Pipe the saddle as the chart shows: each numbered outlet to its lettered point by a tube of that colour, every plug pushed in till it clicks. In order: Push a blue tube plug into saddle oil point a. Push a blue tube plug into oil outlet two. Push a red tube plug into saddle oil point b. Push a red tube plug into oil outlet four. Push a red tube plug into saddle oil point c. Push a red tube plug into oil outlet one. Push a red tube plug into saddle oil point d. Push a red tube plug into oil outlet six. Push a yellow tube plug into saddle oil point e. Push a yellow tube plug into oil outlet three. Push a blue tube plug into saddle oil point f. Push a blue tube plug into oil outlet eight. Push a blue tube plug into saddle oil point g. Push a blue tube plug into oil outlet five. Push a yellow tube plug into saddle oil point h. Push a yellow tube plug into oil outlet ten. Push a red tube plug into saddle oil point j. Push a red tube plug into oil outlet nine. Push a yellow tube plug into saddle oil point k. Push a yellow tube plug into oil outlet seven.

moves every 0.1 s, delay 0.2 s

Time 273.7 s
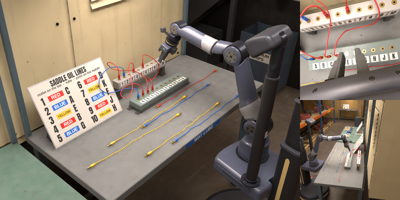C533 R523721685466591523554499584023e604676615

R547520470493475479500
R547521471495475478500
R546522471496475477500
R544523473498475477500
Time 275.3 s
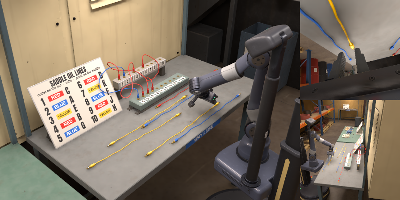C533 R589762647547571552426500568023e623667592

hold
hold
R505503506
R509507512
R512509515
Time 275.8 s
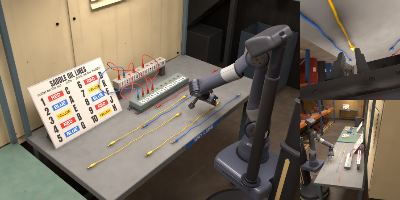C533 R589763647547571553426500567023e621667593

R514510517
R514510515
R511510511
R507509507
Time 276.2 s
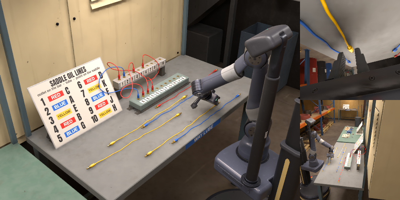C533 R594767653548571552426500567023e621667594

R504507504
R502504502
R500502501
R500502500500499500477
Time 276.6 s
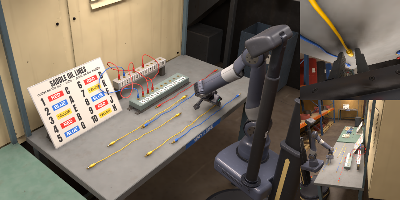C533 R597771657548571552426500567023e619668597

hold
hold
hold
hold
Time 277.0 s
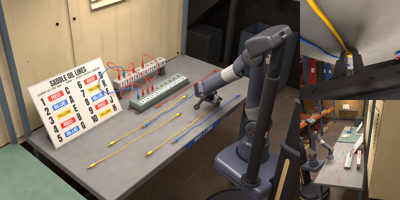C533 R597771657547570553426500567011e619668597

hold
R501494500
R499484501498501501500
R490470503495505505500
R480461505491510509500
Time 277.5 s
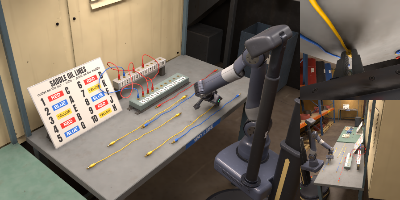C533 R597769657547571553426500567010e620668596

R468463508487515515500
R459469511484519520500
R453474513484520523500
R450478513486520525500
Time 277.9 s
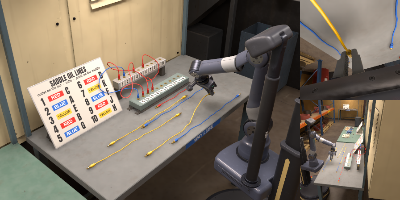C533 R586754659541585532439499579010e624667595

R448482513488521526500
R447484513490521528500
R446486513492521529500
R446488513494521529500
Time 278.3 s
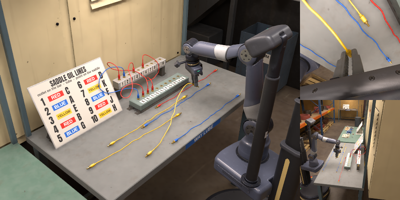C533 R563745665511599504466500594010e617669604

R444491515497522530500
R445495515499521529500
R445500516501521530500
R447507517503521529500
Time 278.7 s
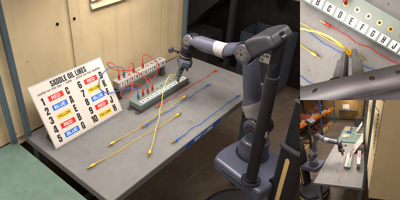C533 R539740671467595500497500600010e615671609

R458516516505518524500
R472522514505514518500
R485520509503509511500
R494514504
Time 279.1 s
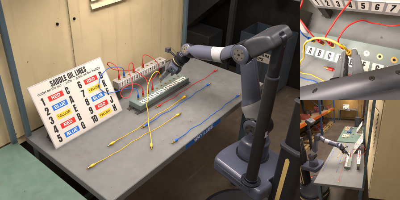C533 R518744678436575516525500597010e612672611

R499507501
R501503500
hold
hold
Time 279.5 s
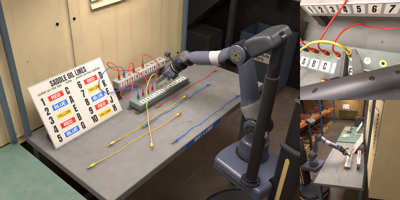C533 R515749680433571521530500595010e609673613

hold
R501506499
R500511498
R500511499
R501508499
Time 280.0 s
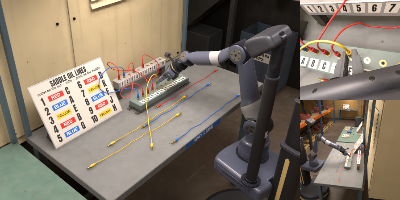C533 R515750680433571521530500595010e609673613

R501508500
R501511500
R500515500500500498500
R500519500499500497500
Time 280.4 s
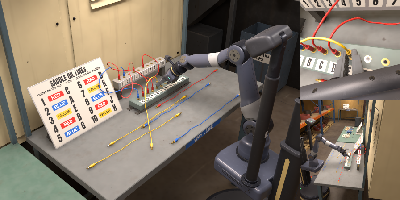C533 R515754680432570521530500595010e608674614

R500523500498500496500
R499527500497500494500
R499526500
R500522500
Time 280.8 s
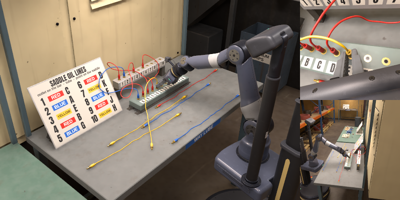C533 R515756680432570522530500595010e607675615

R500513500498500497500
R500504499499500499500
R501499499
R501496500500500500500
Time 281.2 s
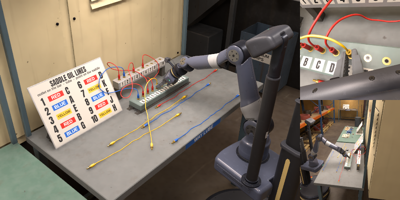C533 R515757680433571522530500595010e607675615

hold
hold
R501497500500500501510
R502496499500500501509
R506492498
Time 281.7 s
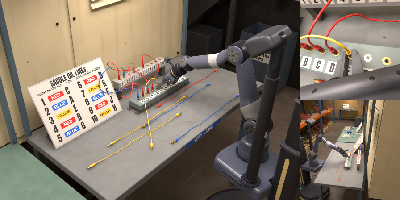C533 R515757680433571521530500595010e607675615

R512490495500500499500
R520483486498500495500
R526478474496501489500
R523480462492503480500
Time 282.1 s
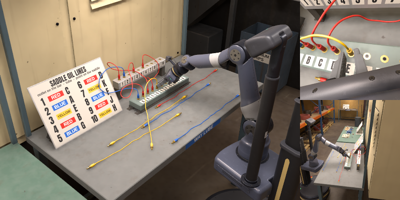C533 R517754679433571522530500595019e610673613

R518487453489506472505
R513495450488509469500
R509499448487510469500
R504502447486511471500
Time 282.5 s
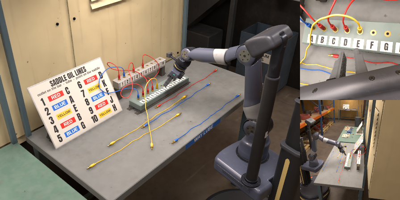C533 R527746664456588516535501594023e615669603

R500504446486513473500
R496505446485514476500
R493505446484515479500
R490505447484517481500
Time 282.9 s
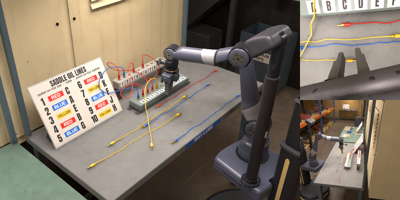C533 R529746641499600501551500586024e604673603

R487506447484519483500
R484506448484520486500
R482506449484521488500
R479506450485522490500
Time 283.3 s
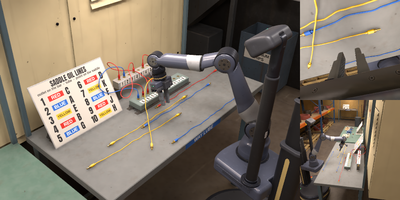C533 R524748618524594476572500570024e589680604

R477507451486524492500
R477511452486526495500
R479516456488527497500
R484519464490526498500
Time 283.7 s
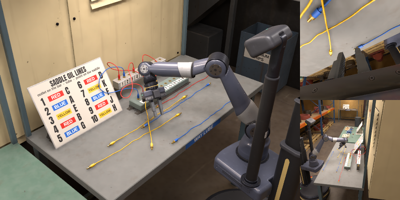C533 R515751596525582448591499542024e581685603

R489522473492523499500
R494519484495516500500
R498513492498508501500
R500506497
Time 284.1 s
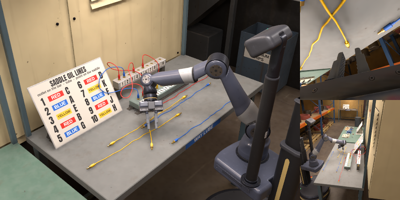C533 R508759581505572431600499507024e581684601

hold
hold
hold
R501507488499498500500
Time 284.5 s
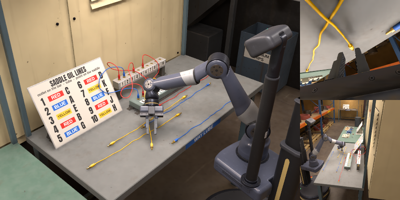C533 R507763578500571430600500500024e581684601

R501515476499496500500
R501516476
R502511483
R502508490
R501506495
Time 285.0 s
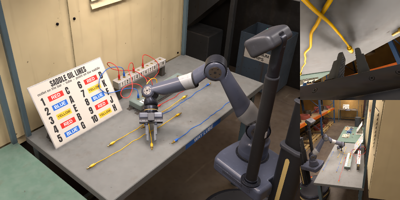C533 R507768571502570429600500503024e579686598

R501504499
R501502500
R501501500500500500475
hold
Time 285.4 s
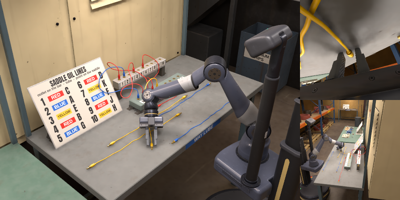C533 R508771568502570429600500503024e578686597

hold
hold
hold
hold
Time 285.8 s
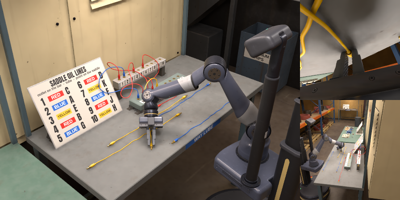C533 R507771568502570429600501503011e578686597

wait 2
R502492500
R501481502502499500500
R498466512507497500500
R496457524514493501500
R493456537522489503500
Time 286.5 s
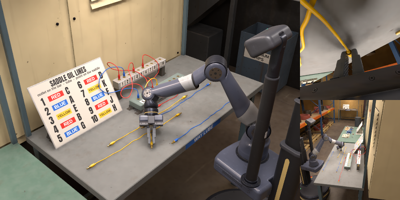C533 R507767568502571430600500504010e579685597

R491462545527486504500
R489466551529484505500
R488470555528484507500
R487474556526484508500
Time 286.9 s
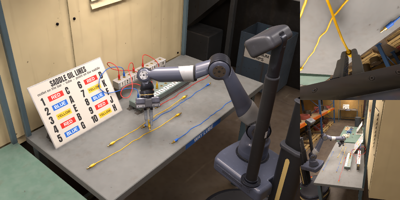C533 R504750583508589455598501519010e582683596

R487476558525484510500
R487478559523484511500
R487477559521483511500
R486478560519483512500
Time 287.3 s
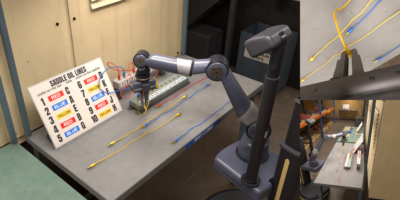C533 R498738607502600494591501541010e580684597

R486479560518483512500
R486479561516483513500
R486479560514483513500
R486480560512483513500
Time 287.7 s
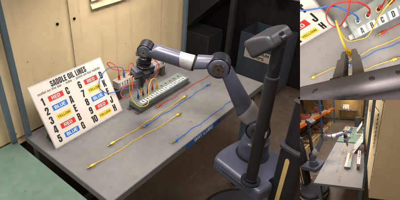C533 R492728633483596521578500563010e583683600

R485481561510483513500
R485485561509483512500
R485489561508483511500
R485503559506483511500
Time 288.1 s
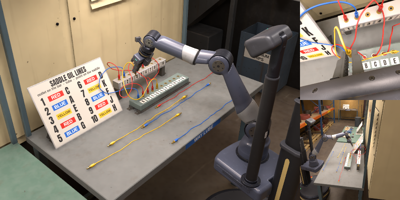C533 R485719660459586530559501580010e586683609

R485518553504483510500
R489530537503484509500
R493535521502485507500
R498528507502490505500
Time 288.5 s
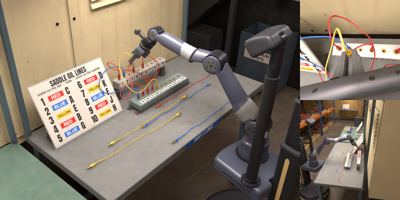C533 R478720684440576524537500593010e582692623

R500518502501495502500
R501508500
hold
hold
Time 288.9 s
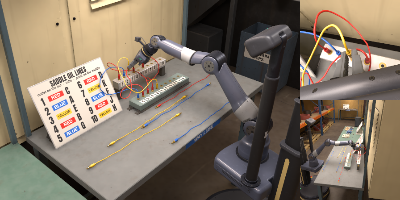C533 R476732690431571515521500598010e582694629

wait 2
R502505499
R502510498500500501500
R502510499
R502508499
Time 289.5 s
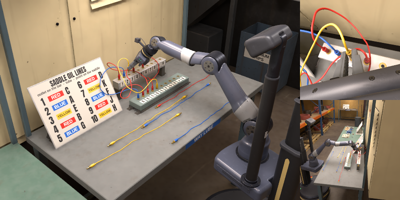C533 R476734690431571515521500598010e582695629

R501508500
R501511500500500499500
R501516500499500497500
R500520500499500496500
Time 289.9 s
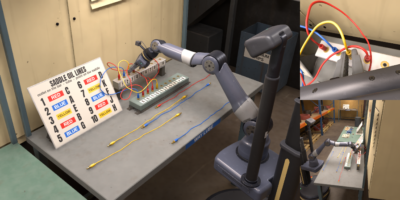C533 R476738690430570515521500598010e583694628

R500524500499500495500
R500528500498500494500
R500529500
R500526500
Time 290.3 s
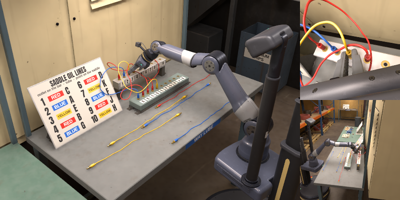C533 R476739690430570516521499598010e582694628

R500514500498500496500
R501505500498500498500
R501500500499500499500
R501497500499500500500
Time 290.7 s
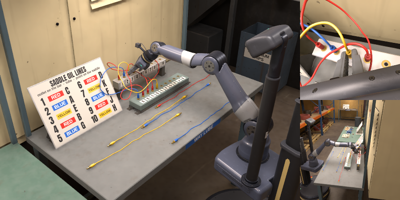C533 R476740690431570516522499598010e582694628

hold
R501496500
hold
hold
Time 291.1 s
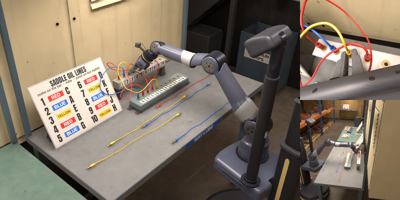C533 R476740690431571515521500598010e583694628

R501497500500500501510
R502497499500500501509
R506493498
R512484498
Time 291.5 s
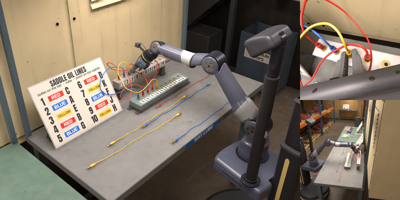C533 R475740690431571515521500598015e582694628

R523470496
R534462494500499498500
R545462493499494493500
R553470494497490486505
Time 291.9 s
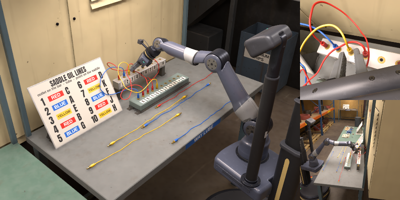C533 R481733689431570515522500598019e587690626

R559479496497486481500
R563488496498483477500
R565497497500482476500
R565504498501482475500
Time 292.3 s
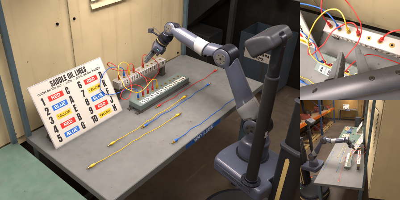C533 R503720687443582505508500600024e596684625

R564509499503482475500
R563513501504482475500
R563516502506482476500
R560520505508482477500
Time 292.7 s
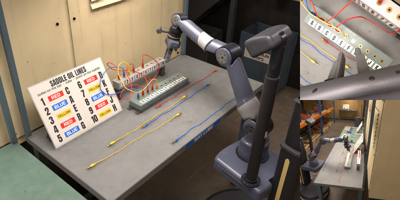C533 R530720686476597496482499598024e599683627

R558525508509482476500
R555531512511482477500
R551536515513482478500
R547539516514482479500
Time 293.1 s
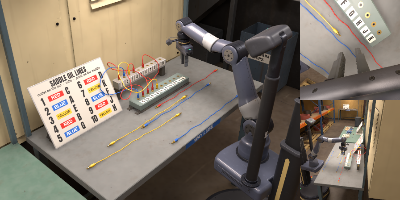C533 R556729689510599506456500590024e605678622

R542542518515482480500
R538543518516483481500
R529541515516483484500
R520536511515485487500
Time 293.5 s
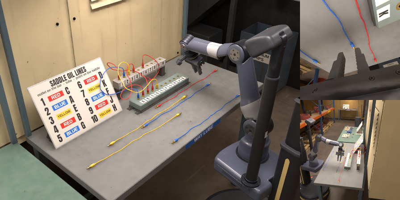C533 R576746696535588531434500575024e610674616

R511526507510490492500
R505518504504495496500
R502508502
hold
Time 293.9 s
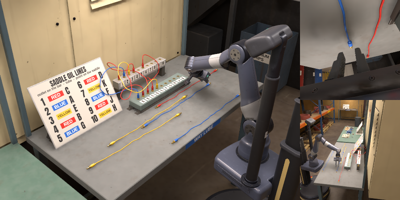C533 R585761701542572555420500560024e609674615

R501500500501500500500
hold
hold
R507507509500506500500
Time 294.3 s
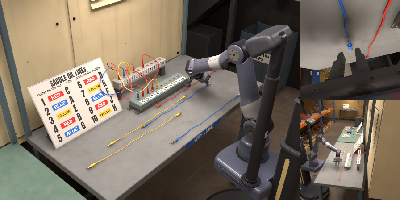C533 R586763702542571557419500559024e608675616

R513515517500510500500
R514516517499507500500
R512511512
R508508507
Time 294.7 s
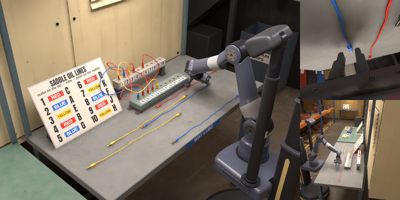C533 R588767706546571554424500565024e606677621

R504507503
R501504501
R501502500
hold
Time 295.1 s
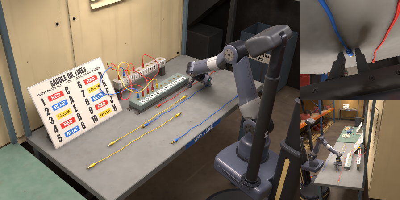C533 R592771710547571552426501567024e606679625

hold
R501503500500501500476
hold
hold
hold
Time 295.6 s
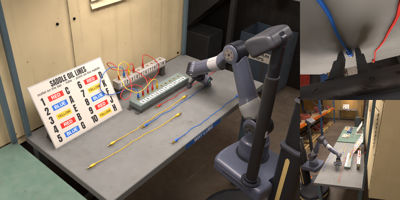C533 R592771710547571553426500567023e605679625

hold
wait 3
R502495499
R500486499499500501500
R493471497496504505500
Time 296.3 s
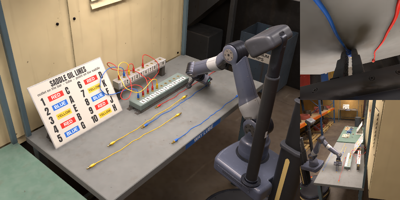C533 R591771710548570553426500567010e605679625

R486463493491510509500
R476463489486515515500
R467467486484519521500
R461473483484520524500
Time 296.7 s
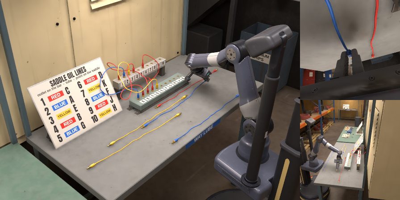C533 R589760708546577544431500572010e608677622

R458477481485521525500
R456481480487521526500
R455484480489521527500
R454486480491521528500
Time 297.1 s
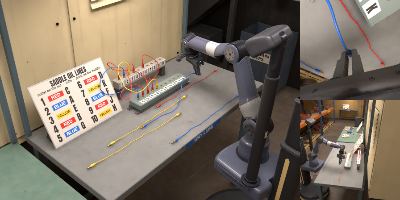C533 R572748701524596513455499589010e607679625

R453487480494521529500
R451489481496522530500
R451493482498522530500
R450500485501521530500
